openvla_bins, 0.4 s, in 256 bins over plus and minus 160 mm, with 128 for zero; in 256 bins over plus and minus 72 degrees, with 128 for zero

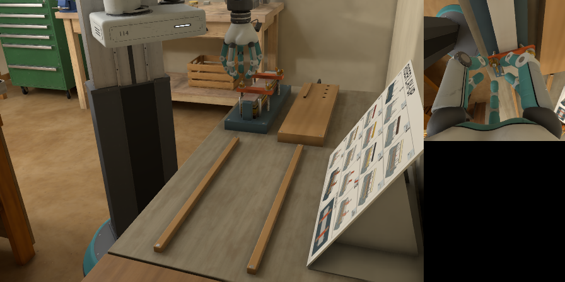R 91 -213 1271, 5 90 44, -1 44 -90, 45, tips 0 -31 146, 29 -10 146, 18 25 147, -18 25 147, -29 -10 147. Camera 491, -5 -90 -44

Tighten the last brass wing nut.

126 128 129 124 56 93 73 128 128 128 128 128 128 128 128 128 128 128 128 128 128 128
